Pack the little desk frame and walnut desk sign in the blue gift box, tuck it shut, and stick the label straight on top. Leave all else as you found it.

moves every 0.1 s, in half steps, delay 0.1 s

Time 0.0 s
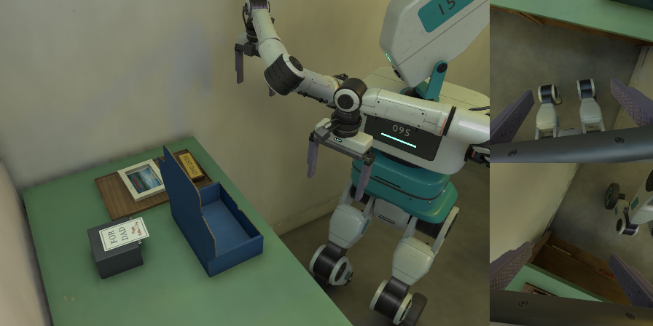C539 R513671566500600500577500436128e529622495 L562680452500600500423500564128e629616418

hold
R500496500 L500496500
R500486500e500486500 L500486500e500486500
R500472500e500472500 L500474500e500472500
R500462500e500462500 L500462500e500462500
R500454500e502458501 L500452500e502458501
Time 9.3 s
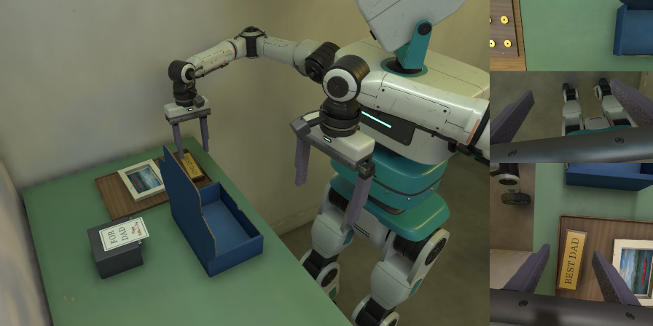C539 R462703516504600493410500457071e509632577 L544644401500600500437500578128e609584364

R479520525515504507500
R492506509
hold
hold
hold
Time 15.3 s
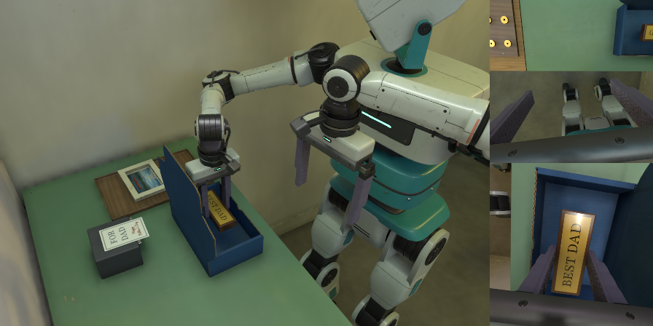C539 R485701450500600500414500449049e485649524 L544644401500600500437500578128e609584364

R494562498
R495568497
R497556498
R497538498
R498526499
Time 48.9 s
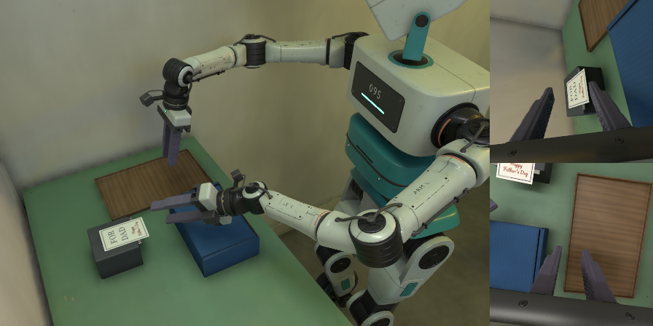C539 R449686486482598490452500588032e510631550 L449692438410541515543587523059e562641380

L498506492
R500500500500500500497
hold
hold
hold
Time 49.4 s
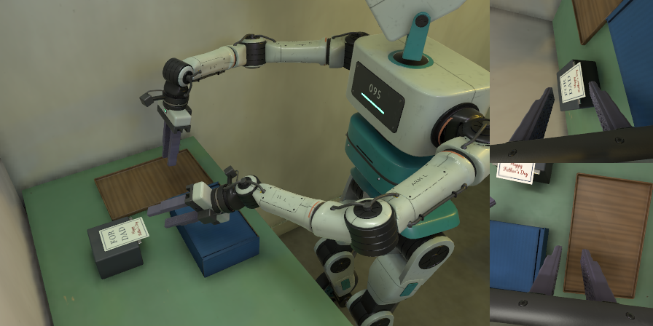C539 R449686486482598490452500588029e510631550 L448693436412545512547585524059e561640380

hold
hold
L486510503
L471522505
L465524506
L468520505
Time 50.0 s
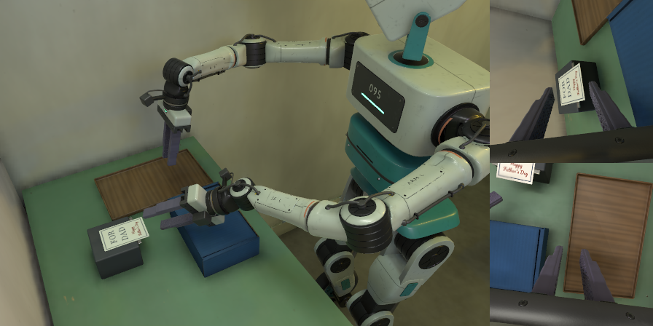C539 R449686486482598490452500588029e510631550 L443697437412545512547585524059e559642385

L471518505
L472518503
L473516504
L476512504
L486506503
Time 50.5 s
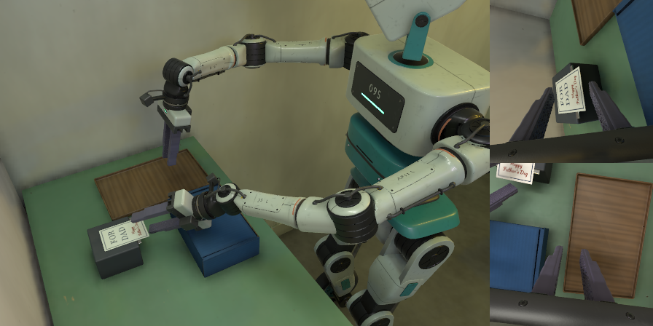C539 R449686486482598490452500588029e510631550 L435701438412545513547585524059e555645393

hold
hold
L498498499500500500460
L498500499500500500460
L500500500500500500460
hold
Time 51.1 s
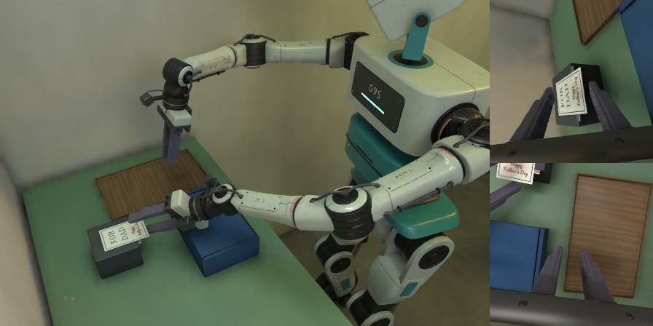C539 R449686486482598490452500588029e510631550 L435701438412545512547585523059e555645394

L500500500500500500460
L500500500500500500468
hold
hold
hold
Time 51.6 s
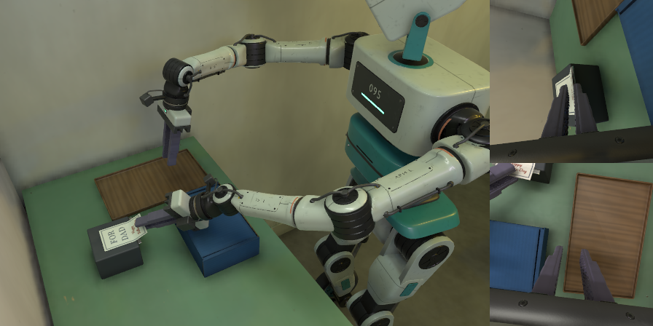C539 R449686486482598490452500588029e510631550 L435701438412545512547585524000e555645394

hold
hold
hold
L500486500
L498472499498500503500e497480493
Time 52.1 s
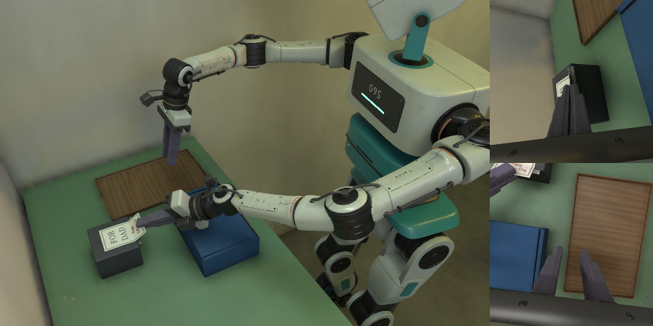C539 R449686486482598490452500588029e510631550 L435701438412545512547585523000e555644394

L497460498493500515500
L497456498486500525500
L498454496485500531500
L506456499485500531500
L534468506487498527500
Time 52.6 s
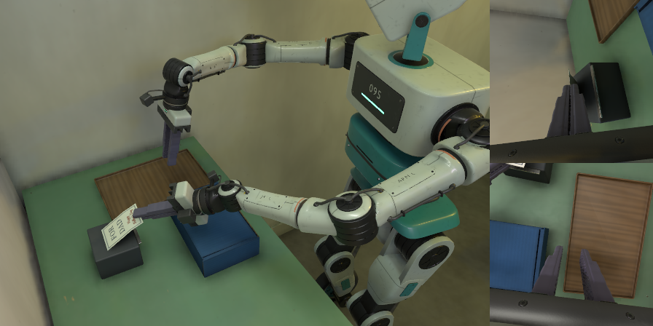C539 R449686486482598490452500588029e510631550 L434690438405529509530594514000e558649390

L565478514490498522500
L587488516494498517500e533524460
R502500497 L598498518495498511500
R508502484 L601504520495498508500
R519502467 L600504522495498508500
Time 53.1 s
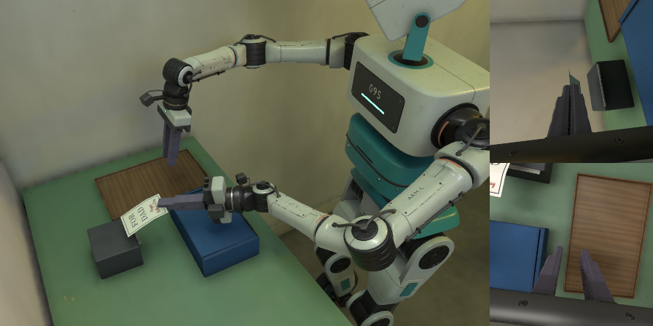C539 R450686485482598490452500588029e510631549 L455686442401514505514599507000e567656380

R530504446 L602508523497498508500e529526485
R540504431 L600512526498498506500e524528492
R544506424 L594520532498498503500e522536502
R543506423 L585528534e517536511
R542504425 L565524532499500502500
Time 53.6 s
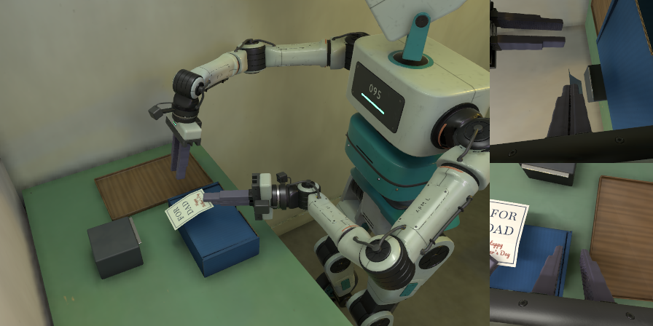C539 R460687468481598490452500588029e509632538 L482688449400508503508600505000e574665379

R540504431 L544518524
R530502446500502500500 L521510511
R521502464 L507506504
R509502482
hold
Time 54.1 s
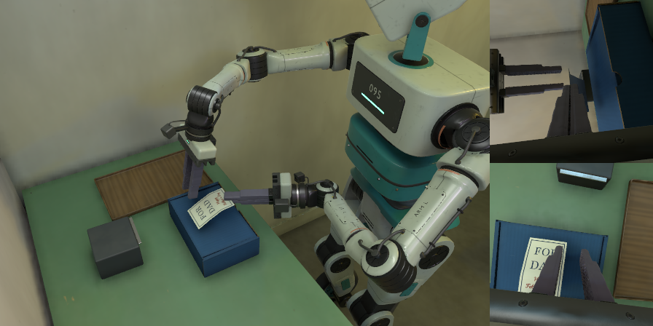C539 R468688453481598491453499588029e509632528 L490692454400507503508600504000e575668381

R500500500
hold
L500502500
L499516502
R501502498 L498530503
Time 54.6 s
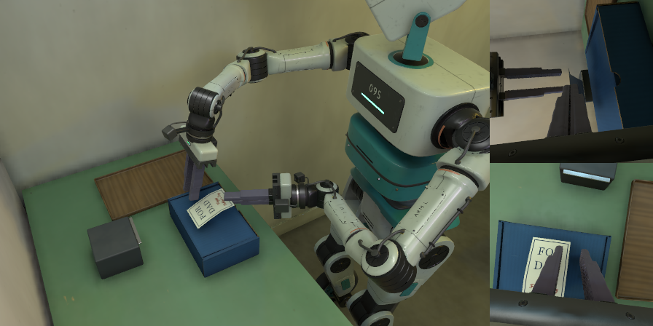C539 R468688453481598490453500588029e509632528 L490692454400507503507600504000e575669381

R505516482 L500534504
R508532465 L502534504
R510546454500498500500 L503532502
R509554456 L506526502e501506506
R505552474 L504516500
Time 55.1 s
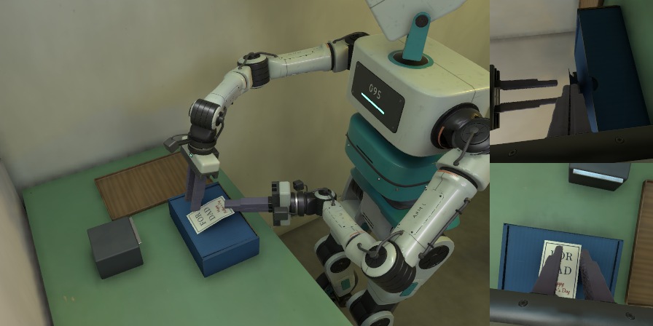C539 R470696445482598490452500588029e511636520 L491702454400507503508600504000e577673384

R501546491 L500504500
R500538500
R500530500
R500516500
R500510500
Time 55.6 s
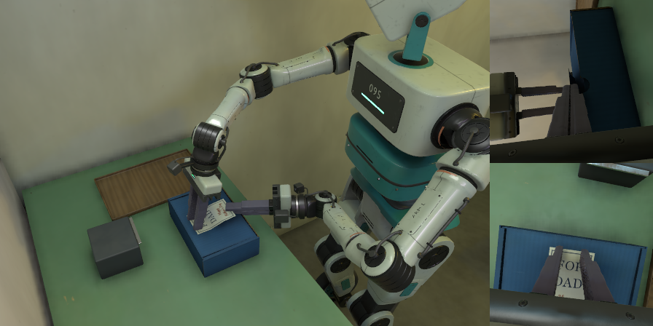C539 R470705443481598490452500588029e512640519 L491703454400508503508600504000e577673384

hold
hold
L499496502500502500510
L499492502500502500509
hold
L505498503
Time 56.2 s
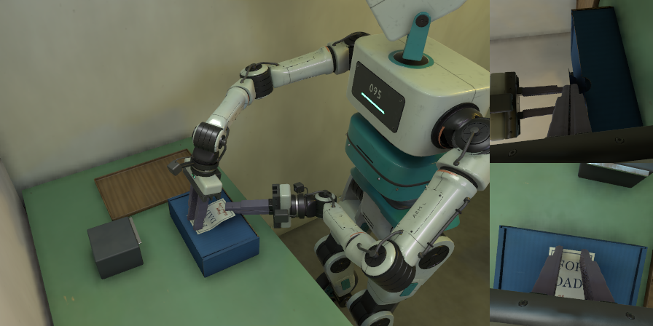C539 R470705443481598490452500588029e512640519 L491702454400508504508600504003e576672383

L515500507
L526502512
L532500513
L536496507500500500513
L544490483e517496478
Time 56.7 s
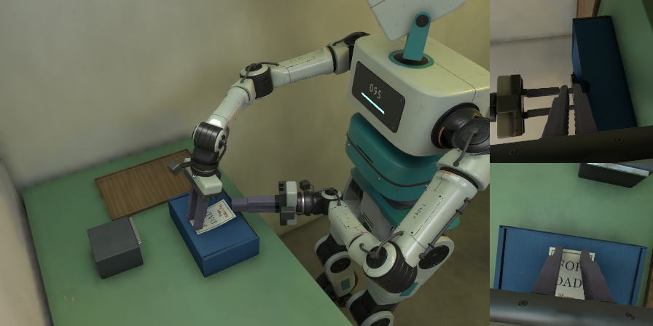C539 R470705443481598490452500588029e512640519 L497701457400508504508600504009e579675384

R500508500 L550480456500498500529e528484454
R503496502 L556470436e541476436
R510482507 L561468428500500500515e552466427
R526474515 L562466426e559460427
R541482522 L560466429499500502507e562458433
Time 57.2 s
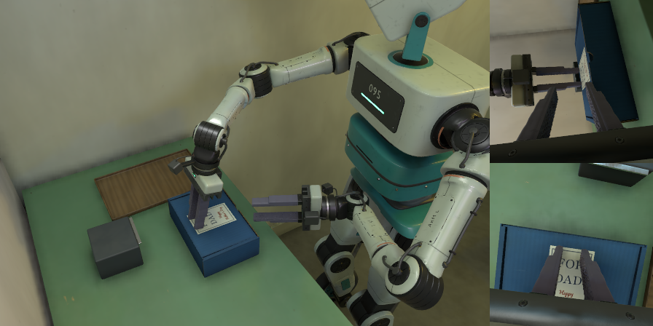C539 R472703444481598490452500588029e511639522 L513694443400508504509600504053e591667366

R535502520 L546474444e553466451
R520520510 L529482462e540476468
R509528504 L515492481e520488484
R503526502 L504498493
R501516503
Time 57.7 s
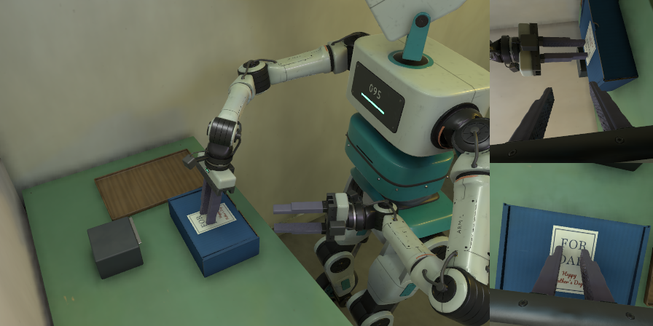C539 R479706447481598490452500588029e511641527 L522689432400508504508600504060e600661358

R501510503
R504496505
R511480509
R526472515
R541482522
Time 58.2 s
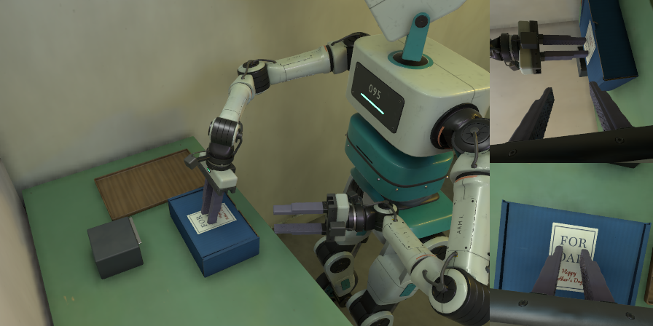C539 R481703449481598490452500588029e510640529 L522689432400508504508600504060e600661358

R533504519
R520522510
R509530504
R504528500 L500500500
R500516500
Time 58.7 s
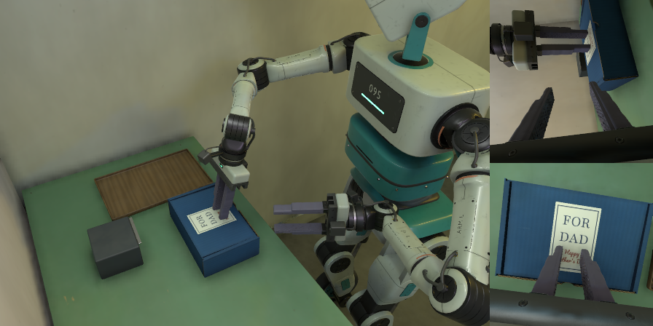C539 R487706452481598490452500588029e510643533 L522689432400508504508600504060e600661358

hold
hold
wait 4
L497502498
hold
hold
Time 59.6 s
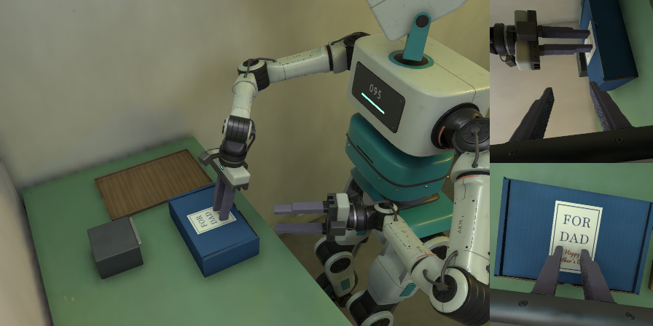C539 R487706452481598490452500588029e510643533 L522689432400508504508600504060e600661358

hold
R502490501
R501466506501500498512
R496438528
R494430558500500500528
R489436579
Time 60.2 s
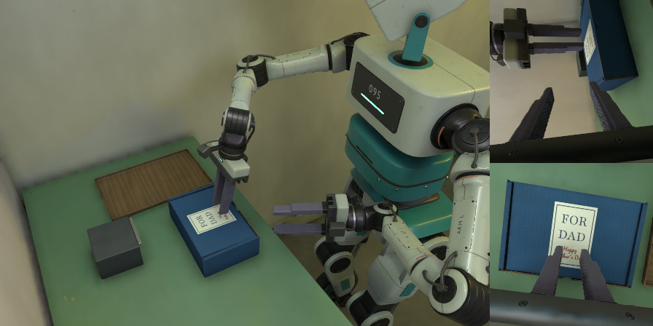C539 R487697456482598490452500588029e509638539 L522689431400508504508600504060e600661358

R490448589500500500540
R492452590500500500527
R491454584501500498513
R493464567501500498500
R495476544
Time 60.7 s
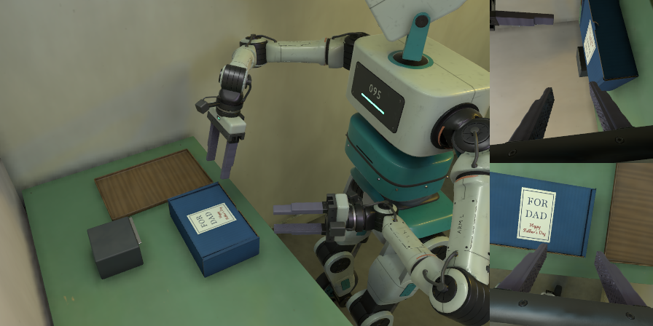C539 R484682480481598489452500588080e512632560 L522689432400508504508600504060e600661358

R499488523
hold
hold
hold
hold
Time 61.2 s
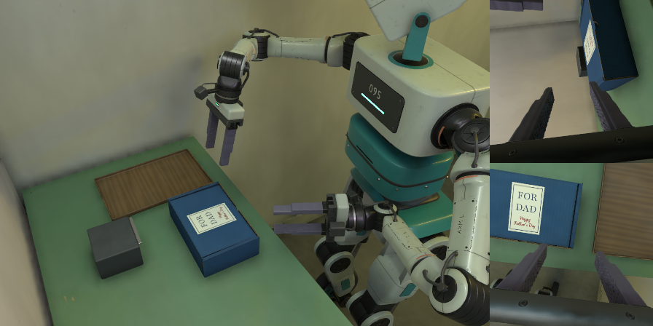C539 R484680484482598490452500588080e513632562 L522689431400508504508600504060e600661358

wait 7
R499500502
hold
hold
hold
hold
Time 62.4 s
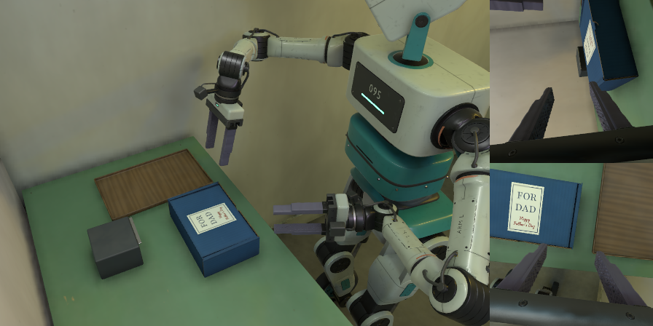C539 R484680484482598490452500588080e513631562 L522689431400508504508600504060e600661358

done
